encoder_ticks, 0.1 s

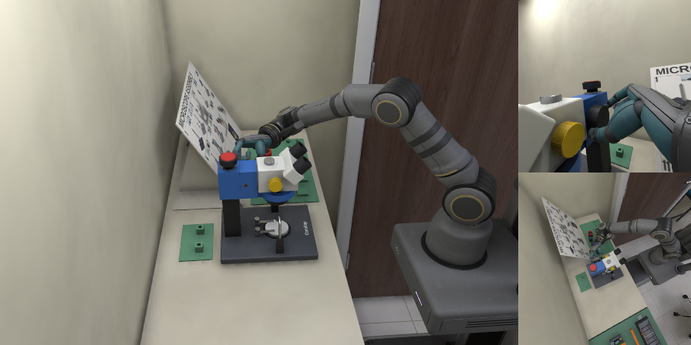R joints 30 39 -12 84 94 87 -70, 549 -122 1001, 19 88 -45, 91 2 42, 25, tips 11 14 104, 11 66 105, 5 38 53. Torso joints 463. Base. Camera 560 763 1597, -4 -82 -57, -100 6 -2
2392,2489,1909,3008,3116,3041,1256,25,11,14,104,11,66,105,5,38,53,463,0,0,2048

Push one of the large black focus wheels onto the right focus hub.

2406,2508,1905,2975,3110,3053,1266,27,11,12,104,11,68,105,5,38,53,463,0,0,2048
